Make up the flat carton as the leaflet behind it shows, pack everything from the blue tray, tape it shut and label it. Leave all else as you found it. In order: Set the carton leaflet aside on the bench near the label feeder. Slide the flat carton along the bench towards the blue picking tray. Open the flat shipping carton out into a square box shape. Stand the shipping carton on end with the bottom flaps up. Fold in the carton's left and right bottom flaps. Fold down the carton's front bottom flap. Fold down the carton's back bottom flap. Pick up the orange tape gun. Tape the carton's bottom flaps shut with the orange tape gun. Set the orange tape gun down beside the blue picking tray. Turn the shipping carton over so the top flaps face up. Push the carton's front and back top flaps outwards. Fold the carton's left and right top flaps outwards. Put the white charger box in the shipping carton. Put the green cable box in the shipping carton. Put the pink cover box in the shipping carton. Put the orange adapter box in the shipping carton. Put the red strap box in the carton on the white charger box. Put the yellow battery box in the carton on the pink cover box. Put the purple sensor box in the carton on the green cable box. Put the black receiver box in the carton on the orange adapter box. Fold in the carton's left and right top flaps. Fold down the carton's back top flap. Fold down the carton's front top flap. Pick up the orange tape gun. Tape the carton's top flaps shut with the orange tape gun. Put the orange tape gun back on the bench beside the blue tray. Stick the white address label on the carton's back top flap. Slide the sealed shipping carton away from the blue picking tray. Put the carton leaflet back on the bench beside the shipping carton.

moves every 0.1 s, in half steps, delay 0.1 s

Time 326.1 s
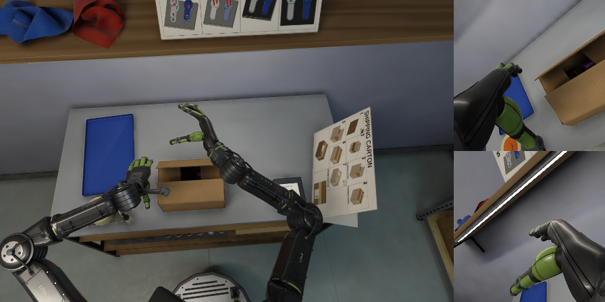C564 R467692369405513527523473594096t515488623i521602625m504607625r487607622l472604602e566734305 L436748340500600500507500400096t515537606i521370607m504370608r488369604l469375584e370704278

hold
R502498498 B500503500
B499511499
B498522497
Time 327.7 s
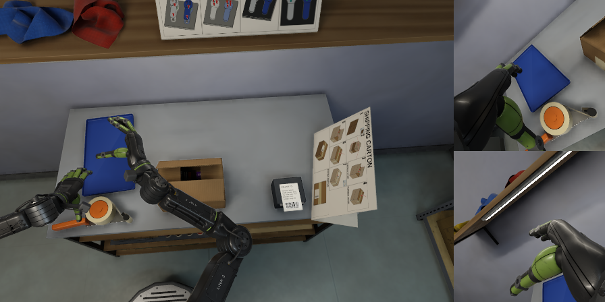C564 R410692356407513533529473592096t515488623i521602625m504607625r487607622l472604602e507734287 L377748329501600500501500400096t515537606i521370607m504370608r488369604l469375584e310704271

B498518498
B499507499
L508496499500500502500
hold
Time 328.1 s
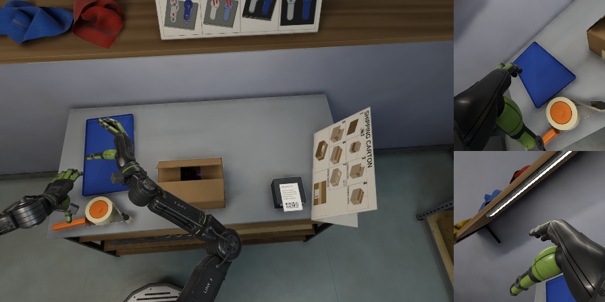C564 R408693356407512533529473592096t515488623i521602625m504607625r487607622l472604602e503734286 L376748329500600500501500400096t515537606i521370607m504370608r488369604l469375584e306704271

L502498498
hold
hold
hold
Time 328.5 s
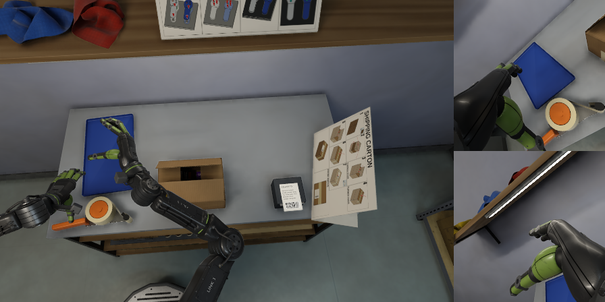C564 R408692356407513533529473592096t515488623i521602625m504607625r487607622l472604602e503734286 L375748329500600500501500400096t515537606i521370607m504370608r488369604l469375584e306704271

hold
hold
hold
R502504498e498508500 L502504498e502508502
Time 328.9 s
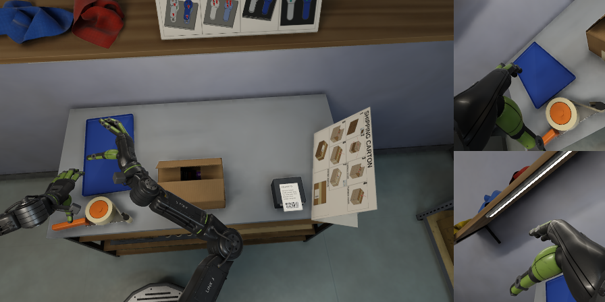C564 R408693356407512533529473592096t515488623i521602625m504607625r487607622l472604602e503734286 L375748329500600500501500400096t515537606i521370607m504370608r488369604l469375584e305704271

R499518496e498520500 L500518498e502522502
R497534496e498534500 L500534498e500536502
R500544498e500544498 L500544498e500542502
R502540498e500542500 L500542498e500540500
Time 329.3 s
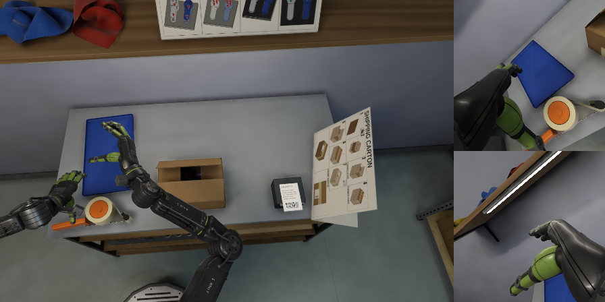C564 R408701356407513533529473592096t515488623i521602625m504607625r487607622l472604602e503741286 L375756329500600500501500400096t515537606i521370607m504370608r488369604l469375584e305711271

R502542498e500544500 L500542498e500544500
R500544498e498546500 L499542496e500546502
R500538498e498540500 L500536498e500540502
R500528498e498532502 L500530498e502534502
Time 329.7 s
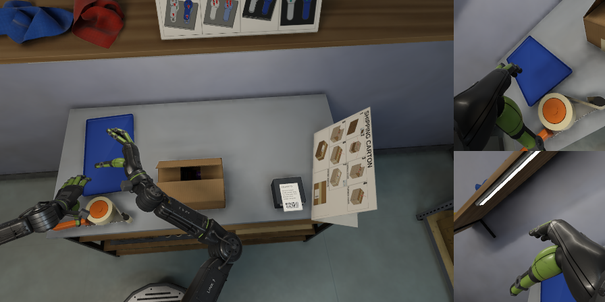C564 R408710356407512533529473592096t515488623i521602625m504607625r487607622l472604602e503751286 L375765329500600500501500400096t515537606i521370607m504370608r488369604l469375584e305720271

R500532498e500534502 L500532498e502536502
R499538496e500540500 L502536498e502540502
R501536496e500540500 L502538498e502540502
R502530498e498536502 L500532498e502538500
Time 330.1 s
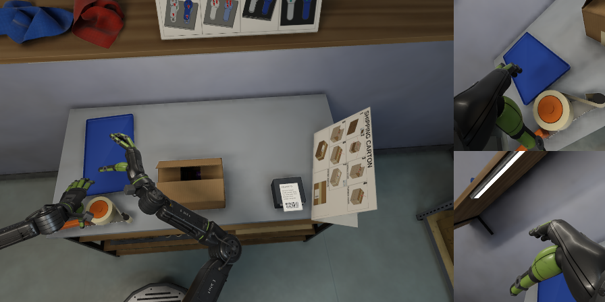C564 R408718356407513533529473592096t515488623i521602625m504607625r487607622l472604602e503759286 L375774328500600500501500400096t515537606i521370607m504370608r488369604l469375584e306728271

R500520498e499526504 L500520498e502530500
hold
hold
hold
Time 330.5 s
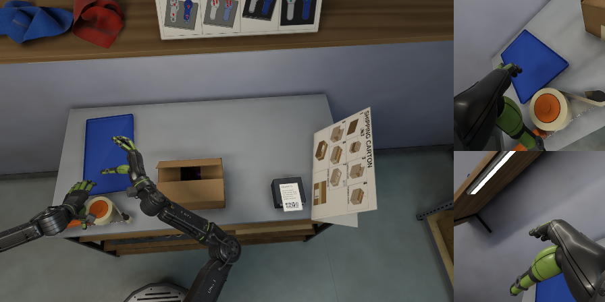C564 R408720356407512533529473592096t515488623i521602625m504607625r487607622l472604602e502762286 L375775329500600500501500400096t515537606i521370607m504370608r488369604l469375584e306732271

hold
hold
L504532497t500495506i500506505m500508507r500509507l502506507
L508566499t500489510m500511509r500511509l503508509
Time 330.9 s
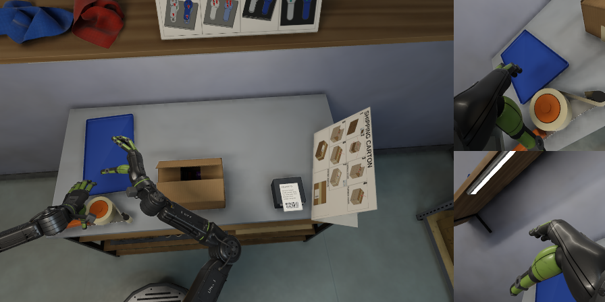C564 R408720356407512533529473592096t515488623i521602625m504607625r487607622l472604602e502762286 L376780328500600500501500400096t515534609i521373609m504373611r488373608l470378587e306733271

L508574499500498500500i500506505m500507506r500505504
L506566499t500498502i500506505m500505504r500504503
R502498498 L504556499t500500499i500505504
L502546498t500501499i500504503r500503502e503520504
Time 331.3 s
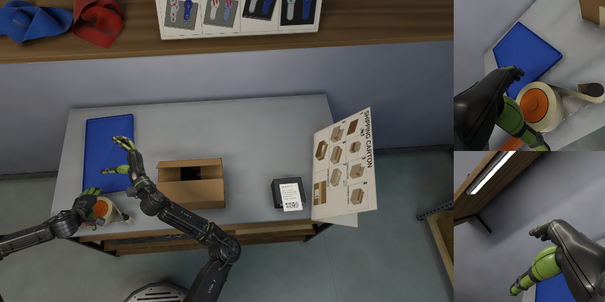C564 R408720356407513533529473592096t515488623i521603625m504607625r487607622l472604602e503762286 L377794329500600500501500400096t515529613i521380615m504380617r488379612l472383593e306741273

L500542498t500498501e500518502
L500538498e505518503
L500524498
Li500502501m500501500
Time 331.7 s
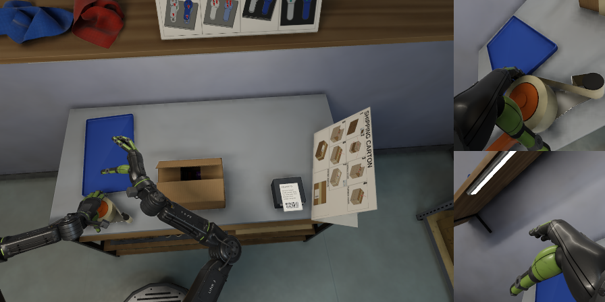C564 R408720356407513533529473592096t515488623i521603625m504607625r487607622l472604602e503762286 L377801329500600500501500400096t515526615i521381616m504380617r488380613l472383593e307744274

Li500501500m499500500
Lt500499501i500500499
Li500499500m500499500
Li500499500
L500498500
hold
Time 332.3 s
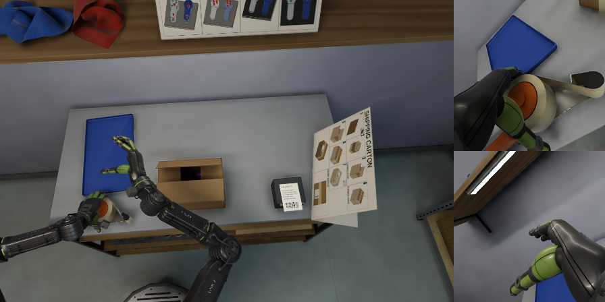C564 R408720356407513533529473592096t515488623i521603625m504607625r487607622l472604602e503762286 L377801329500600500501500400096t515525616i521381616m504380617r488380613l472383593e307744273

hold
hold
Lt500496503i500506504m500506504r500504503l500504504
Lt500495503
Lm500506503r500504503l500505504
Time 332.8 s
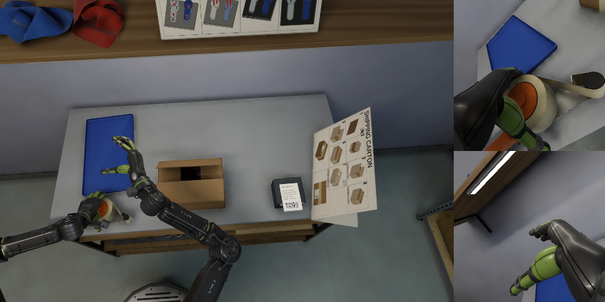C564 R408720356407513533529473592096t515488623i521603625m504607625r487607622l472604602e503762286 L377801329500600500501500400096t515522618i521385619m504385621r488383616l472387596e307744274

L500500498i500500499m500506503r500504503l500505504
Lm500505503r500504503l500504503
Lt500498501m500504503r500505503l500505503
Lt500498501m500505502r500506503l500507505
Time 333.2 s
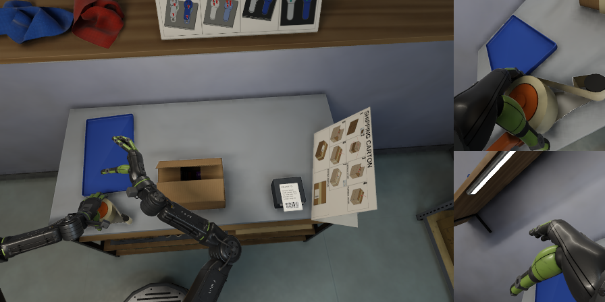C564 R408720356407513533529473592096t515488623i521603625m504607625r487607622l472604602e503762286 L377801329500600500501500400096t515520619i521384618m504389623r488387619l472392600e307744274

Lt500495503i500498500m500500499r500506503l500504503
Lt500495503i500498499r500505502l500503502
Lt500495503m500498499r500504501l500502501
Lt500492502i500504502m500503501r500499500l500498499
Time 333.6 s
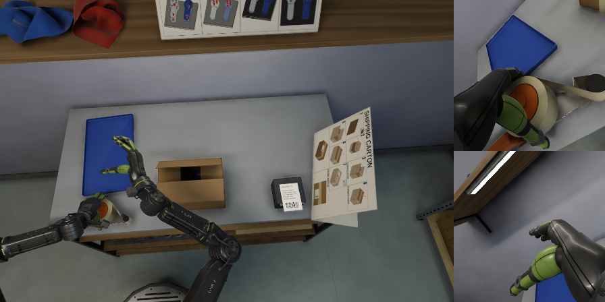C564 R408720356407513533529473592096t515488623i521603625m504607625r487607622l472604602e503762286 L377801329500600500501500400096t515516622i521382617m504389623r488393621l472397603e307744274

Lt500479504i500511504m500509502r500502501
Lt500466503i499517506m500513502r500504501
Lt500466502i499517505m500514502r500507502
Li499512504m500516502r500508502
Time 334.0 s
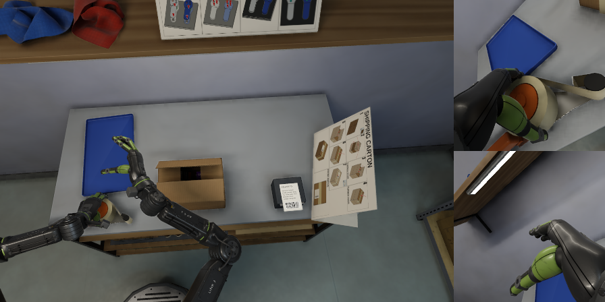C564 R408720356407513533529473592096t515488623i521603625m504607625r487607622l472604602e503762286 L377801329500600500501500400096t516506623i521391620m503390623r487393621l472394601e307744274

Lt499472502m501516502r501508502
Lt498472502i500511503r501503501
hold
hold
R476506487 L500462498r501508502
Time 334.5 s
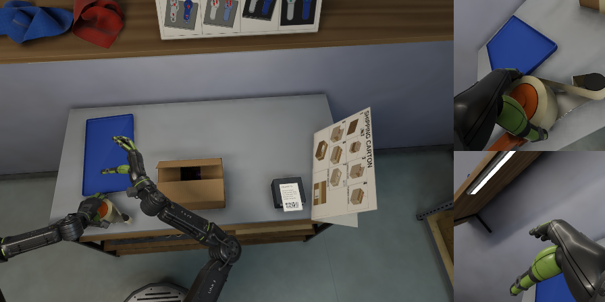C564 R408720356407513533529473592096t515488623i521604625m504607625r487607622l472604602e503762286 L377801329500600500501500400096t516507623i521391620m504390623r487392621l472394601e307744273

R457514480500498500500 L502426500500502502500
R465508483 L509416505509508507500t497472502
R489500492 L517432506516514516500
L526450510526522525500e524468515
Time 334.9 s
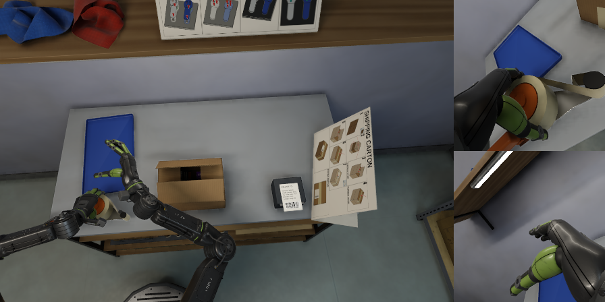C564 R401722353406513533528473592096t515488623i521604625m504607625r487607622l472604602e498765288 L378787330495600506496506400096t516507624i521390620m504390623r487392621l472394601e308738274

L531464516531528532500e529472518
L533472518533532534500t496472501r501509502e531478518
L531474518533532534500
L529472516533530534500
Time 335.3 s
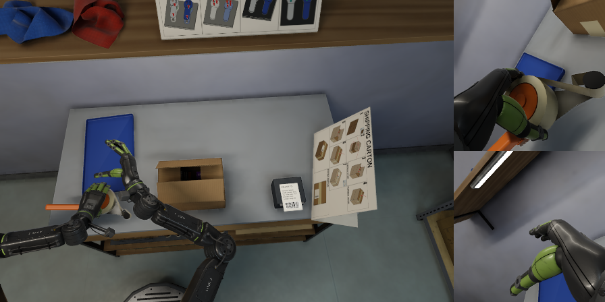C564 R402722353406513532528473592096t515488623i521604625m504607625r487607622l472604602e498765287 L384781336476591533470525408096t516506624i521390620m504389623r487392621l472394601e314733278

L529472516533530534500
L529474516533530532500t494473501m501517502r502510503
L529474516533532532500
L527476516533532534500e513486504
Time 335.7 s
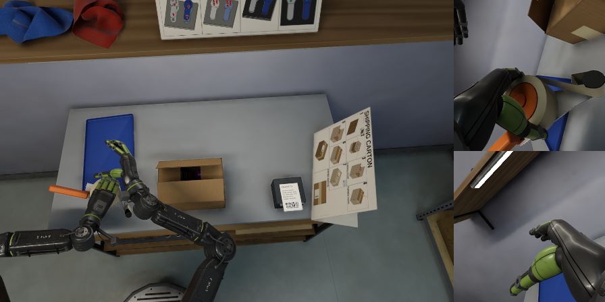C564 R402722353406513532528473592096t515488623i521604625m504607625r487607622l472604602e498765287 L390775341466572560443535426096t516506624i521389619m504389623r488392621l472394601e318730280

L525476519533530534500r501509502e513486504
L525474519533530532500e510490503
L525476519533530532500e506494501
L525478519533530534500t493474501m501518502r502511503e506494501
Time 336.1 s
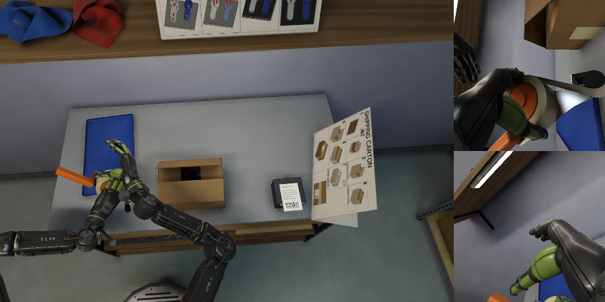C564 R402722353406513532528473592096t515488623i521604625m504607625r487607622l472604602e498765287 L396769347469542585417532454096t516506624i521389619m504389623r488392621l472394601e320728280

L523476519535532533500e504494499
L521474519535532531500
L521476519533530532500
L521476521533530534500
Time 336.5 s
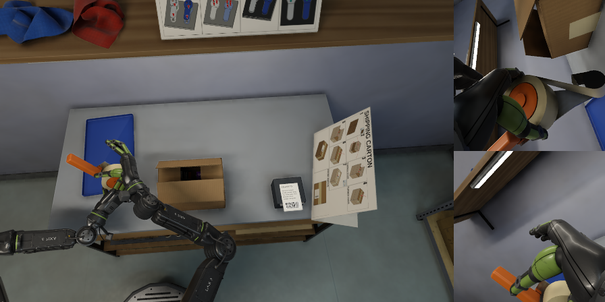C564 R402722353406513533528473592096t515488623i521604625m504607625r487607622l472604602e498765287 L401764352482516597404520479096t516506624i522389619m505389623r488392621l472394601e320727280

L521476519531528532500t492474501r501510502
L512484510519518520500
L502492502
Li499513504r501512503
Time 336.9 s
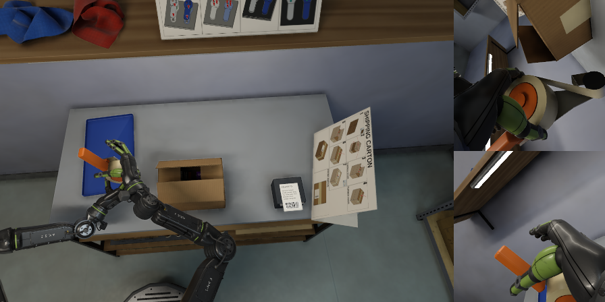C564 R402722353406513532528473592096t515488623i521604625m504607625r487607622l472604602e498765287 L405761355494500600400506494096t515506624i522390619m505389623r488392621l472394601e320727280

hold
hold
hold
R463502509495504495500t500514501i500488500m500488500r500488500l500491504
R428508522491506491500
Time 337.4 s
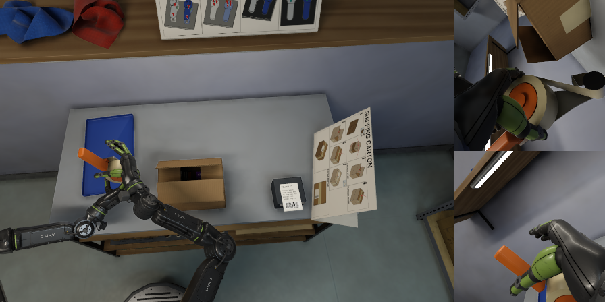C564 R399723354407514533529474592096t515490623i521602625m504605625r487604622l472602603e495764289 L405761355494500600400507494096t515506624i522390620m505389623r488392621l472394601e319727280

R411510525488506490500i500489500m500488500r500489500l500493504e416472534 L498496498
R415512524490506489500l500496502e421470527
R430510518495504493500t500515499i500483500m500485500r500481500l500490503 Lt493475501
R447510514497502496500t500503498i500495500m500493500r500494500l501494502
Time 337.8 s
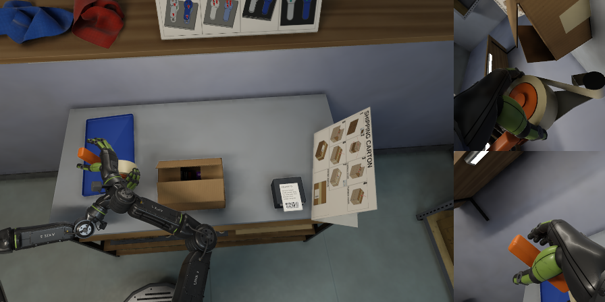C564 R380726361409524535530478593062t515509625i521584626m504587625r487585622l472590609e479759295 L404761355494500600400507494096t515506624i522390620m505389623r488392621l472394601e320727280

R457508510t500497499i500503500m500501500r500502500l501500500
R463506507l501503500
R478504503
R494500499l500502500
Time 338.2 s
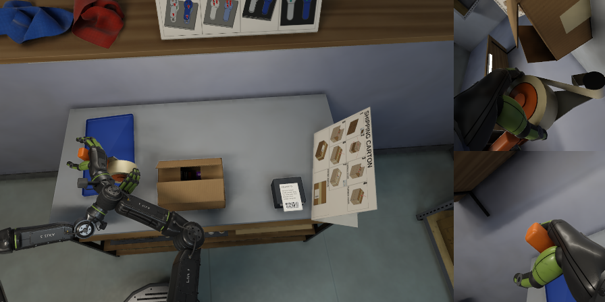C564 R373728363410524535531478593073t515503624i521591626m504591625r487592622l473592608e471759296 L404761355494500600400507494096t515506624i521390620m505389623r488392621l472394601e319727280

hold
Lt493476501r502513503
hold
hold
hold
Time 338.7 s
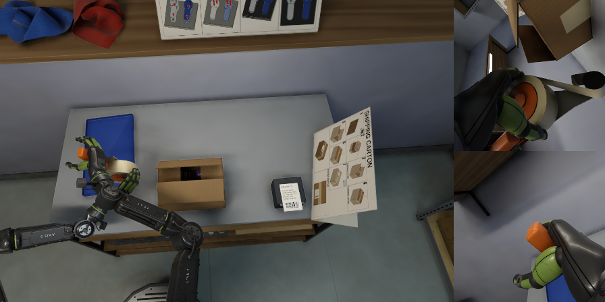C564 R373728363410524535531478593074t515502624i521591625m504592625r487592622l472593607e471759296 L404761355494500600400507494096t515506624i521390620m505389623r488392621l472394601e319727280

R502498500
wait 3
Ri500486500m500488500r500485500l498494502
Ri501488501m499491502r498487501l497486504
Ri502485500m499485498r498485499l497486504
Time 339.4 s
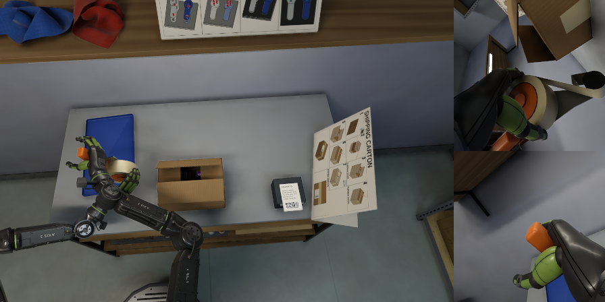C564 R373728363410524535531478593065t515502624i521581626m504584626r487582622l471588609e471759296 L404761355494500600400507494096t515506624i521390620m505389623r488392621l472394601e319727280

Ri502485498m500485496r499485498l498486502
Ri502485497m501485496r500485497l500486501
Ri500485496m501486495r501486496l501486500 Lt494476501m500519502r502514503
Ri499486495m501487494r502487495l503487499
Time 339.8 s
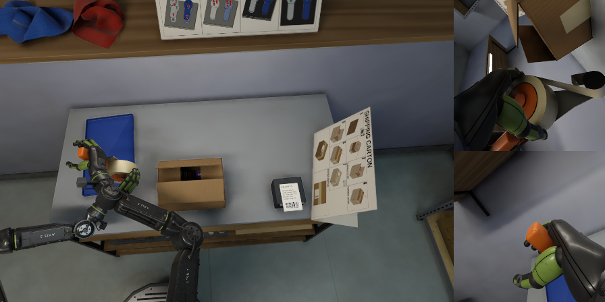C564 R373728363410524535531478593048t516502624i523564623m504567622r486565620l469569612e471759296 L404761355494500600400507494096t515506624i521390620m505389623r488392621l472394601e319727280

Ri498486495m501487494r502487494l504488498
Ri498487494m501488493r502488494l505488497
Ri498487493m500489492r502488493l505488497
Ri499488493m500489492r502489492l505489496
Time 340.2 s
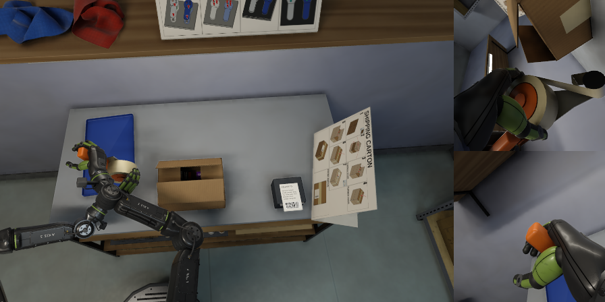C564 R373728363410524536531478593032t516502624i521547616m505551613r489549612l475554609e471759296 L404761355494500600400507494096t516506624i521390620m504389623r488392621l472394601e319727280

Ri499489492m500490491r501489492l505489495
Ri500492492m501491494r501490492l500499499
Ri501493493m500491490r500491491l502493496
Ri499494493m500492490r502491490l504490493
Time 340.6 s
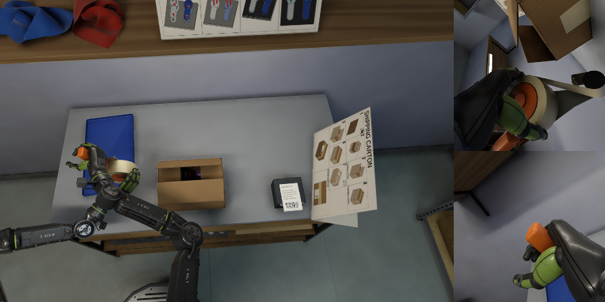C564 R373728363410524535531478593020t516502624i520535606m505539603r490536602l477546606e471759296 L404761355494500600400507494096t516506624i521390620m504389623r488392621l472394601e319727280

Ri499495493m500492489r501492490l505490493
Rm500493489r501493489l505491493
Ri499498495m500494489r501494489l504493493
Ri499499495m500496490r501495489l504494494
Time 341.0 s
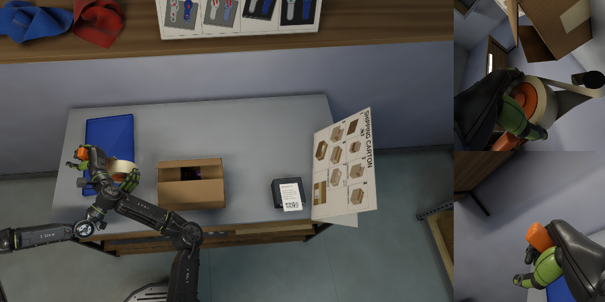C564 R373728363410524535531478593013t516502624i519530600m505530591r491527590l481534598e471759296 L404761355494500600400507494096t516506624i521390620m504389623r488392621l472394601e319727280

Rm500498492r501497491l503496495
Ri500500496m500500494r500499493l503497495
Ri500500496m500501496r500500495l502498496
Ri500500496m500502496r500501495l502499496
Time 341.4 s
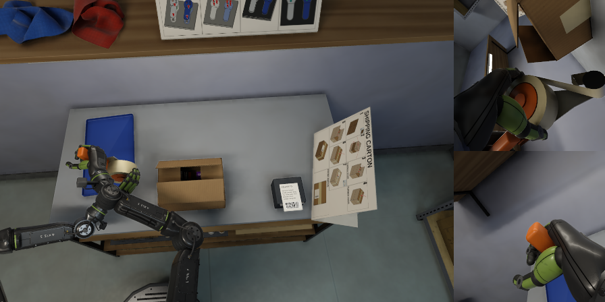C564 R373728363410524535531478593012t516502624i519530593m505528580r492524578l482528590e471760296 L404761355494500600400507494096t516506624i521390620m504389623r488392621l472394601e319727279

Ri500500495m500502496r500501496l502500497
Rm500502496r500502496l502501498
Ri501501496m500503497r499503498l501506501
Ri500500495m500502496r499502496l503500496
Rm500502496r499502496l503499495
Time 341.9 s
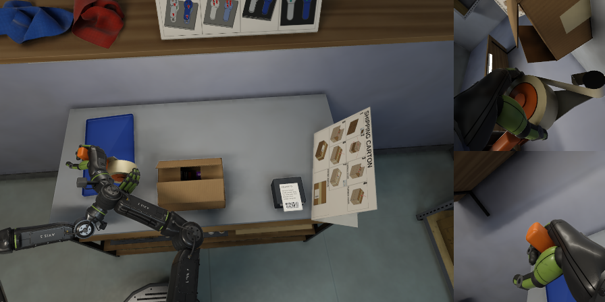C564 R373728363410524535531478593014t516502624i519530585m505532573r491528572l482529586e471759296 L404761355494500600400507494096t516506624i521390620m504389623r488392621l472394601e319727280

Ri500500495m500502496r500501495l503497493
Ri500501496m500503496r500502496l502498494
Ri500501496r500502496l502498494
Ri500501496m500503497r499502497l502498493
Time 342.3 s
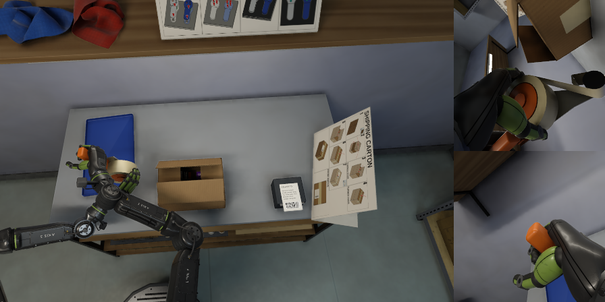C564 R373728363410524535531478593016t516502624i519531580m505535569r491530566l483526579e471759296 L404761355494500600400507494096t516506624i521390620m504389623r488392621l472394601e319727279

Ri500502496m500503497r499503497l502499494 Lt495475501r502515504
Rm500503497r499503497
Ri500502496m500503497l502500497
Ri501502497r499503497 Lr502512503
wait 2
Rt494513500i500502496m500503497r500503496
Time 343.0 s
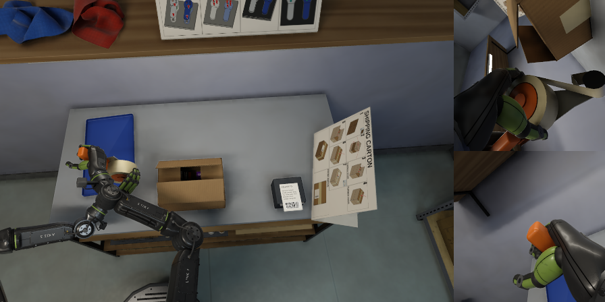C564 R373728363410523536531479593019t516502624i520534574m505538566r491533564l483525574e471760295 L404761355494500600400507494096t516506624i521390620m505389623r488392621l472394601e320727280

Rt497528500r500502496
Rt498530500r500502495
Rt503530497m501502496r500502495
Rt505533491r500502495
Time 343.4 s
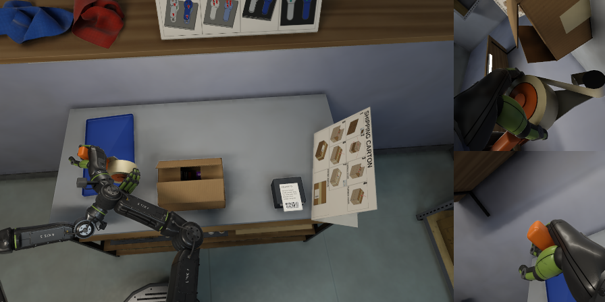C564 R373728363409523535531478593000t512525625i520536570m505539566r491533563l483525574e471760295 L405761355494500600400507494096t516506624i522390620m505389623r488392621l472394601e320727279

Rt501534487i500499500m501502495r500502495
Rt502533483m500502495r499502494
Rt504530481i500499500l502500499
Rt505528480m499502495r498501494
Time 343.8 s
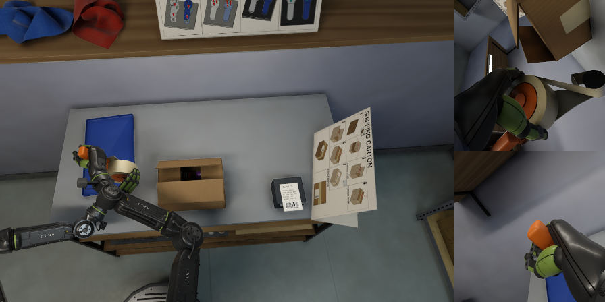C564 R373728363409523535530478593000t514551612i520536571m506539565r491533563l484526574e471760295 L405761355495500600400506495096t516506624i522390620m505389623r488392621l472394601e320727279

Rt505525481
R501496496498502498500t502523484m498502495l501500499
hold
hold
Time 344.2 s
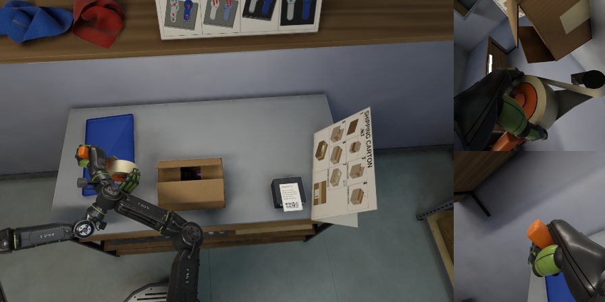C564 R373728363409523535530478593000t512557605i520536572m504539565r490533562l484526573e471760295 L404761355495500600400507495096t516506624i521389619m505388623r488391621l472394601e319727279

Lt496482501i499509503m500514502r501509502
Lt498494501i500503501m500505501r500503501
Lt500501500i500499499m500499499r500499500l500499499
Lt500503500i500497498m500497498r500497499l500497498
Lt500505500i500496497m500496497r500496497l500496497
Lt499515494i500486490m499489491r500484489l499486488
R501496496 Lt501523486i499483488m499489491r500487489l499488490
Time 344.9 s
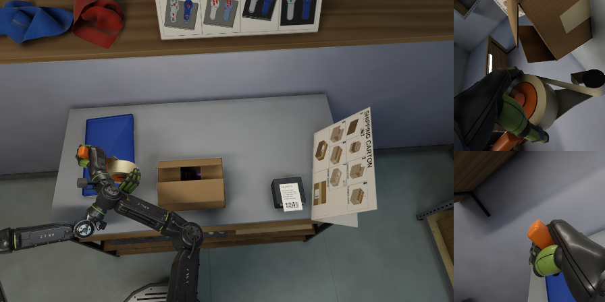C564 R373728363409523535531478593000t512557605i520536572m504539565r490533562l484526573e471760295 L404761355494500600400507494096t516515622i522382615m505383619r488384617l472391599e319727279

Lt503522484i499488492m499493495r500492494
Lt500509493m499500500r500500499l500496496
Lt498498501i500503504m500502502
Lt497495504i500507506
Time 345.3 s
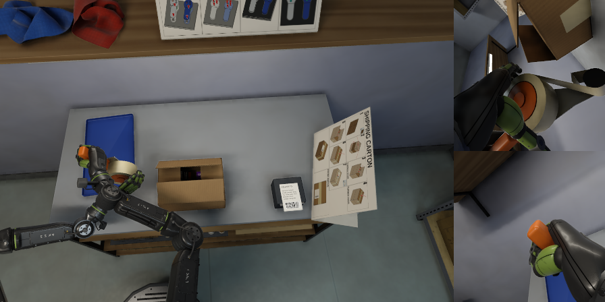C564 R373728363409523536531479593000t512557605i520536572m504539565r490533562l484526573e471760295 L404761355494500600400507494096t517534610i521370607m504377614r488376611l471382591e320727279

Lt498496503i500508507
hold
hold
Lt500499500
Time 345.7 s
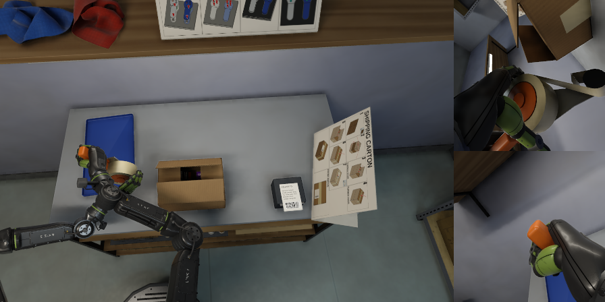C564 R373728363409523536531479593000t512557605i520536572m504539565r490533562l484526573e471760295 L404761355494500600400507494096t515528614i521379614m504378615r488377611l471382591e320727279

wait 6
L502496498
hold
hold
hold
L502494471499502494500e491498495
L503492447497506490500e484498490
